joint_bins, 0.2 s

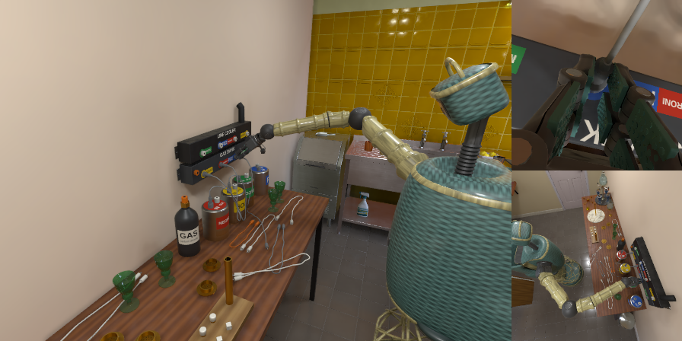R joints 123 45 46 78 -89 -33 35, 1032 -436 322, 75 2 -66, -3 100 0, 15. Torso joints 688. Base. Camera 256 916 804, 42 -84 -35, -89 -45 1

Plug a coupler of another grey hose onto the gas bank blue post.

126 127 129 126 128 132 127 0 128 128 128 128
